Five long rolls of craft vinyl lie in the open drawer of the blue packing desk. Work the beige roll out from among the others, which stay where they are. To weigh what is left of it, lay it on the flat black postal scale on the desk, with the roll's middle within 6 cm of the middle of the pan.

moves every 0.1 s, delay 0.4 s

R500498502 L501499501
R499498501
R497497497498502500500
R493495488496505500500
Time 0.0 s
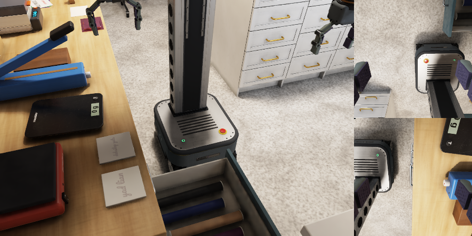C543 R453593444500600500405500469106e407491492 L612610448500600500405500469106e588558526

R488493478493509500500
R481491468490514501500e496517511
R476489460488518501500e496524513
R471488453486523501500e497534516
R467488449485527500500e500543517
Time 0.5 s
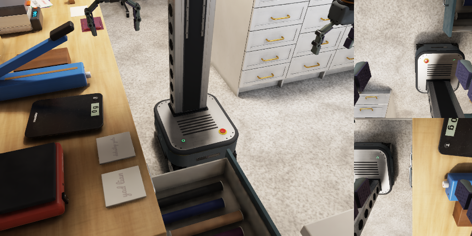C543 R452592440500600497404499473106e406493494 L613610448500600500405500469106e588558525

R464489448485532499500e506551515
R464492450485535497500e511558510
R467497453487538495500
R475504457489540493500
R487511461492541492500
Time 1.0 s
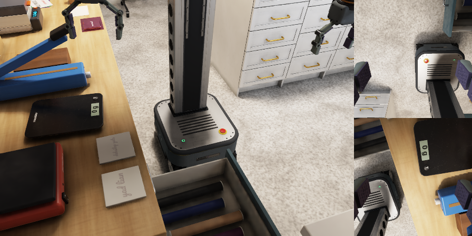C543 R440588420496598480400497506106e405506499 L613610448500600500405500469106e588558525

R503517464495541490500
R522521467498539489500
R543522469502536488500
R564519471505532487500
R583513473508528488500
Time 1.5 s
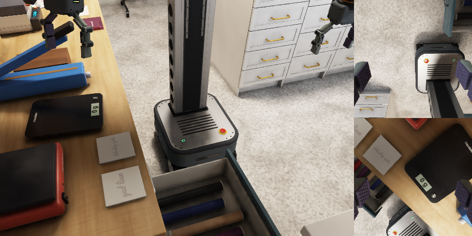C543 R431591402492595471419511557106e417532498 L612610448500600500405500469106e588558526

R598504476509523489500
R609493480510518491500
R614481484510514493500 L500499502
R614471490510510495500
R608464495509507497500 L500499502
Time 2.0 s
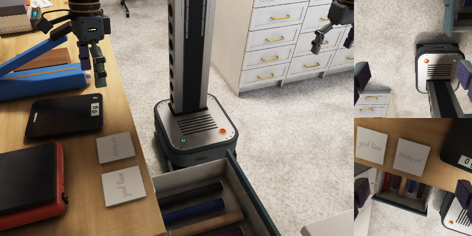C543 R455598390498598482454516588106e447547482 L612610448500600500405500469106e588558526

R599460500507504499500
R588458504506502501500
R575460507
R561464509503500502500
R545471509
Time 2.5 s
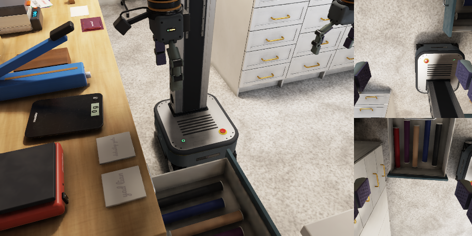C543 R500588385503600495469505595106e480540468 L613610448500600500405500469106e587558526

R530478507502499502500
R516487505
hold
R501498502
hold
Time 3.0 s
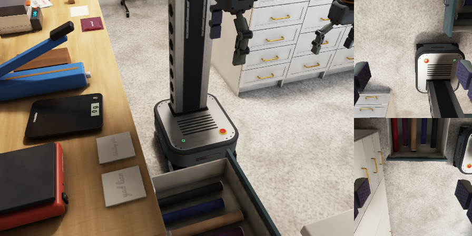C543 R525575388500600500470501595106e497530465 L613610448500600500405500469106e587558526

hold
hold
hold
hold
R499498503
hold
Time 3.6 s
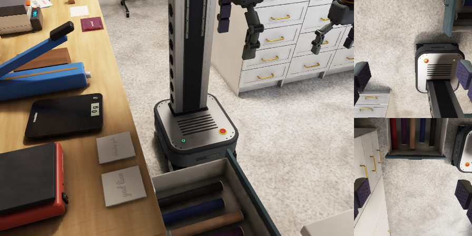C543 R526573388500600500469499595106e498529464 L613610448500600500405500469106e587558526

hold
R499498503
hold
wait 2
R499500502 L499500501
R499502501e500501499 L499502501e501502498
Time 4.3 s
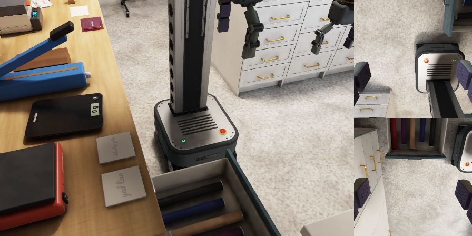C543 R526573389500600500469499595106e498529465 L613610448500600500405500469106e587558526

R499506501e500505499 L499506501e501506498
R499511501e500510498 L500511501e501511498
R500515502e500515499 L500516501e501516498
R500520502e500519499 L500520501e501520498
R500525502e500523499 L500525501e501524498
R499529501e500525499 L500529501e501526498
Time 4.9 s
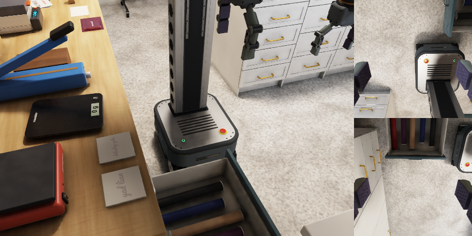C543 R526575389500600500469500595106e498531465 L613612448500600500405500469106e587560526

R499534501e500527499 L500533501e501527498
R499533501e500527499 L499533501e501527498
R500530502e500527499 L499530501e501527498
R500528502e500527499 L499529501e501527498
R500527502e500527499 L500527502e501528498
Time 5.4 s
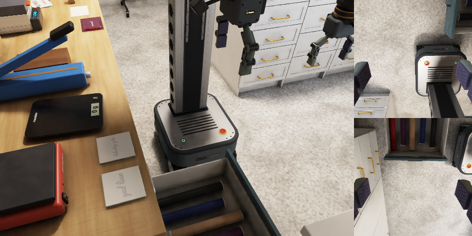C543 R526586389500600500469500595106e498541465 L613623448500600500405500469106e587570526

R499527502e500527498 L500528501e501528498
R499528501e500527498 L500528501e501528498
R499528501e500527498 L499528501e501528498
R499529501e500527499 L499528501e501528498
R499527501e500527499 L499527501e501528498
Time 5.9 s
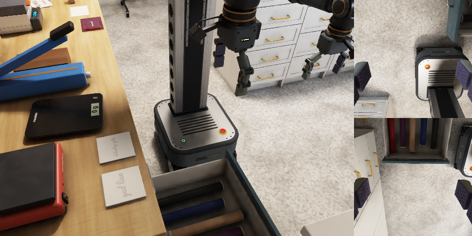C543 R526599389500600500469500595106e498553465 L613635448500600500405500469106e587582526

R500528502e500527499 L500528501e501528498
R500528502e500527499 L500529501e501528498
R500528502e500527499 L500528501e501528498
R499528501e500527499 L500528501e501528498
R499528501e500527499 L500528501e501528498
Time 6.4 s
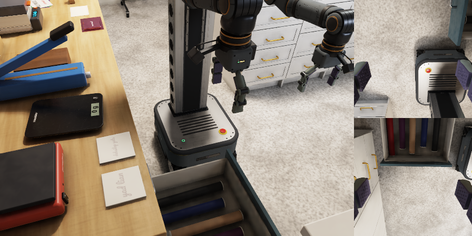C543 R526610389500600500469500595106e498565465 L613647448500600500405500469106e587594526

R499529501e500527499 L499529501e501528498
R500528501e500527499 L499528501e501528498
R500528502e500527499 L499528501e500528498
R500527501e500527499 L500527501e501528498
R499528502e500527499 L500529501e501528498
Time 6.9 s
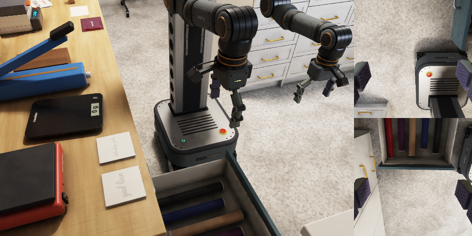C543 R526623389500600500469500595106e498577465 L613659448500600500405500469106e587606526

R499528501e500527499 L500528501e501528498
R499529501e500527499 L500529501e501528498
R500528501e500527499 L500528501e501528498
R500528501e500527499 L500528501e501528498
R500527502e500527499 L499528501e500528498
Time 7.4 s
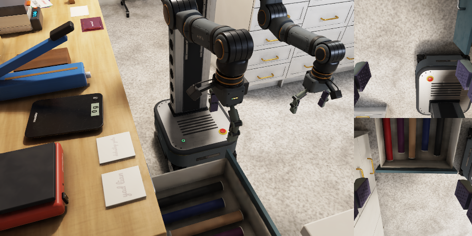C543 R526635389500600500469500595106e498589465 L613671448500600500405500469106e587618526

R500528502e500527499 L499528501e500527498
R499527502e500527499 L499527501e500527498
R499526501e500526499 L500526501e501527498
R499523501e500526498 L500523500e501527498
R500519501e500524498 L500519500e501526498
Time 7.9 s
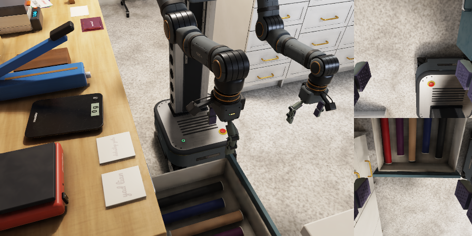C543 R526646389500600500469500595106e498601465 L613683448500600500405500469106e587630526

R500515501e500518498 L500515500e501520498
R500510501e500511499 L500510501e501512498
hold
hold
L499500501
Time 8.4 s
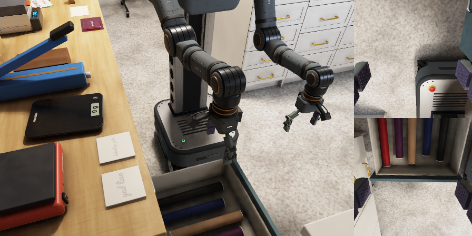C543 R526656389500600500469500595106e498612464 L613693448500600500405500469106e588641526

hold
hold
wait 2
R499501501 L500501501
R499505501e500504499 L500505501e501504498
R499510501e500509499 L500510501e501510498
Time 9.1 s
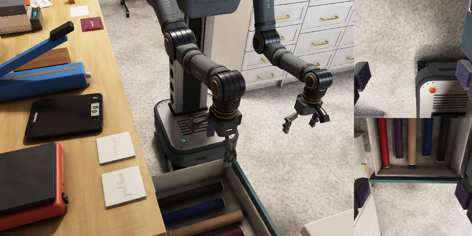C543 R526657389500600500469499595106e498613464 L613694448500600500405500469106e587643526

R500515501e500515499 L500515500e501516498
R500518501e500519499 L500518500e501520498
R500523501e500523499 L500523500e501524498
R500527501e500527500 L500527501e500527499
R499532501e500529500 L500532501e500529499
R500536501e500530500 L500536501e500529499
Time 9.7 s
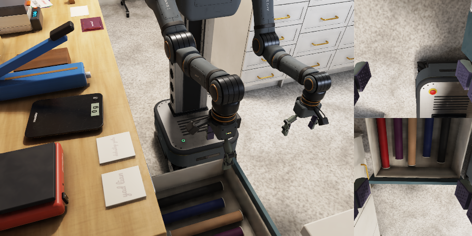C543 R526662389500600500469500595106e498618464 L613699448500600500405500469106e588647526

R499533501e500529500 L499534501e500529499
R500532501e500529500 L499532501e500528499
R499528501e500528500 L499528501e500528499
R499528502e500528500 L500528501e501528499
R499528502e500528500 L500528500e501528499
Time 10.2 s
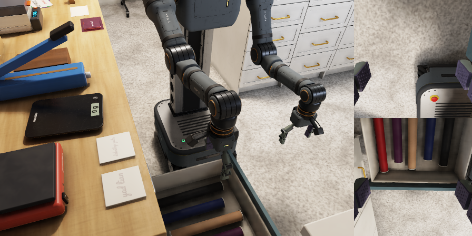C543 R526675389500600500469500595106e498630465 L613712448500600500405500469106e588659526

R500528501e500528499 L500528500e501528499
R500529501e500528499 L500529500e501528499
R500527501e500527499 L500527501e500528499
R500528501e500527499 L500528501e500528499
R500527501e500527499 L500527501e500528499
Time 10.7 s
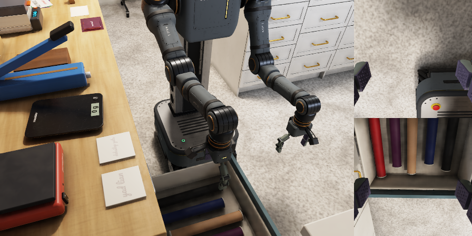C543 R526687389500600500469500595106e498642465 L613724448500600500405500469106e588671526

R500528501e500527499 L499528501e500528499
R500527501e500527499 L499527501e500528499
R499527501e500527499 L499528500e500528499
R499528501e500528499 L500528500e501528499
R499529501e500528499 L500529500e501528499
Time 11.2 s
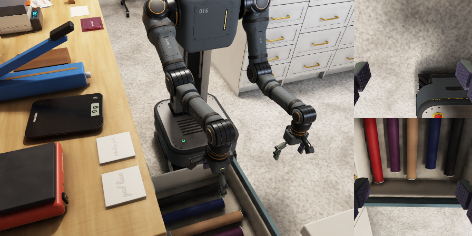C543 R526699389500600500469500595106e498654465 L613736448500600500405500469106e588683526

R500528501e500528499 L500527501e501528499
R500527501e500528499 L500527501e501528499
R500527501e500528499 L500527501e501528499
R500528501e500528499 L500529500e501528499
R500528501e500528499 L500528500e500528499
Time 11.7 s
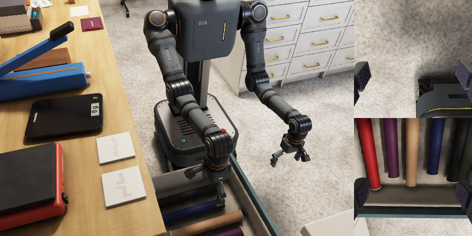C543 R526711389500600500469499595106e498666465 L613748448500600500405500469106e587694526

R500528501e500528499 L500528500e500528499
R500527501e500528499 L500527501e500528499
R499528500e500528499 L500528501e500528499
R499528500e500528499 L500528501e500528499
R499529500e500528499 L500529500e500528499
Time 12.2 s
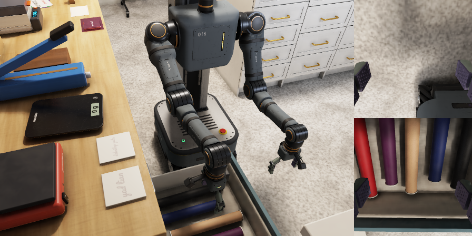C543 R526723389500600500469500595106e498677465 L613760448500600500405500469106e588706526

R500527501e500528500 L499528500e500528499
R500525501e500528500 L499525500e500528499
R500521501e500527499 L499521500e500528499
R500517501e500521499 L500516501e501522499
R500511501e500514499 L500512501e501515499
